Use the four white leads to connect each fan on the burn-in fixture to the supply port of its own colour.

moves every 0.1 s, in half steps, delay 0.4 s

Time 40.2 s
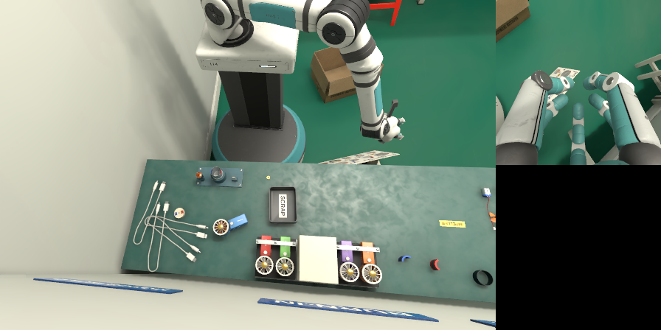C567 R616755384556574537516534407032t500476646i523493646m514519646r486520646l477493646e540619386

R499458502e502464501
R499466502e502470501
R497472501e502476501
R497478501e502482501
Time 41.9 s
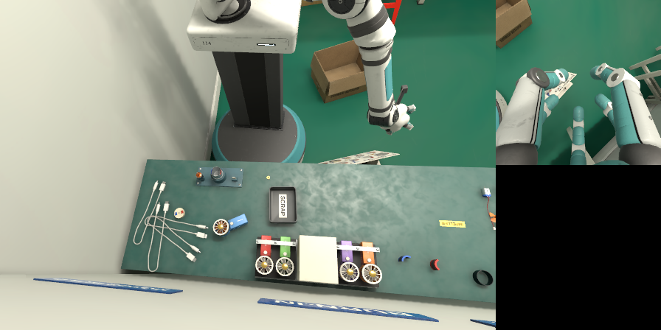C567 R616736384556574537516534407072t500455652i550484653m525535652r475535652l450484653e540600386

Rt500497499
Rt500500501
R496492499t500508501m499499500r501499500
R486472492499502502500t500512500m496496500r503496500
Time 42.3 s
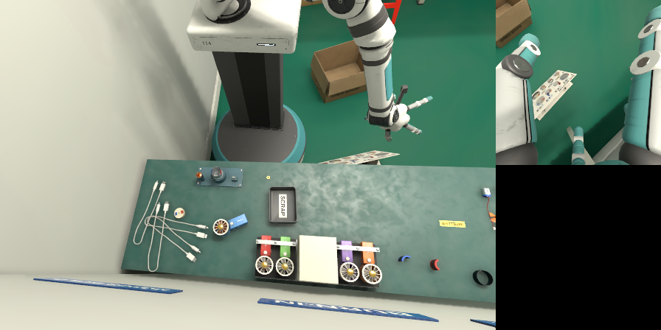C567 R616736384556574537516534407158t500410646i608465633m552572647r448572647l389464631e540600386

R474450483500504504500t500511499m495493500r505493500
R465432475501506507500t500509499m494492500r506492500
R460422471501506507500t500507500m494491500r506492500
R457412468501506507500t500505500m494491500r506492500
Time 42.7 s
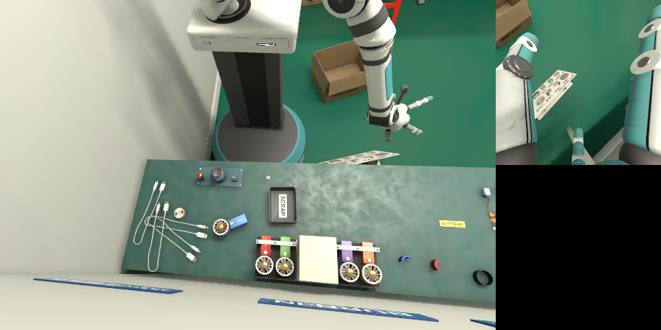C567 R615734383556574537516534407156t500417647i610464632m551571647r449571647l387464629e539597386

R454408464501508507500t500504500m494491500r506491500
R453406466500510506500t500505500m493491500r506491500
R451406465498510506500t500506500m493491500r506491500
R448410464498510506500t500507500m493491500r506491500
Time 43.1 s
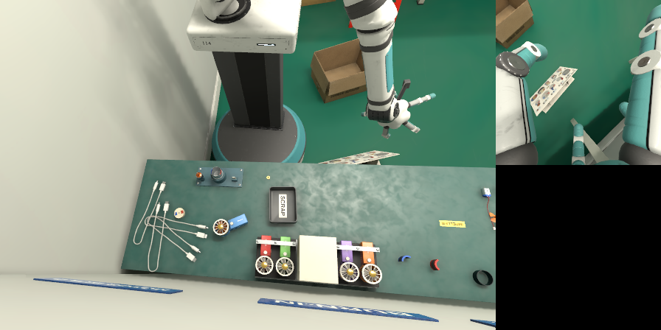C567 R607718376554577535509535407132t500427647i610464632m544560647r456561647l387464629e533580384

R441416463498510506500t500507500m493491500r506491500
R434424460500512506500t500508500m493491500r507491500
R426434459500514506500t500508500m493490500r507491500
R416448457501518509500t500508500m493490498r507491499
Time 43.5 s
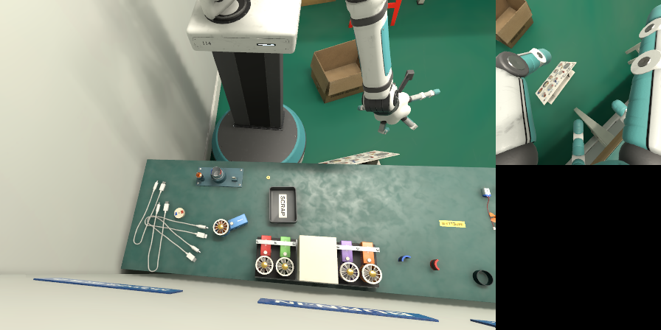C567 R597698368553579529501535406110t500433647i610464632m536549647r463550647l387464629e522562384

R410458455501520509500t500508500m493490494r507491495
R408464454501520509500t500509500m493490490r507490491
R408466456501520509500t500510500m494491488r506491489
R405468457501522509500t500511496m494492491r506492490
